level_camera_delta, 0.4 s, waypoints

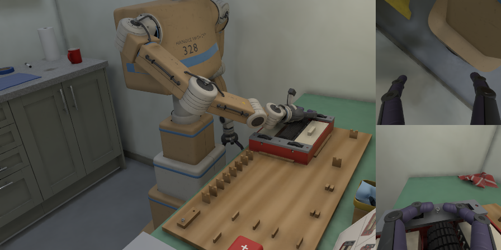R 403 509 1104, 74 25 63, 65 1 -76, 15, tips 0 -16 130, 0 16 130. L 158 946 1528, 7 100 -5, -99 6 -12, 126, tips 0 75 146, 0 -74 147. Base. Camera 1409, -4 43 90, 100 9 0

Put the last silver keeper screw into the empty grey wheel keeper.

R477480475500507500500t500500500i500500500 L500500500t500500500i500500500 B500500500
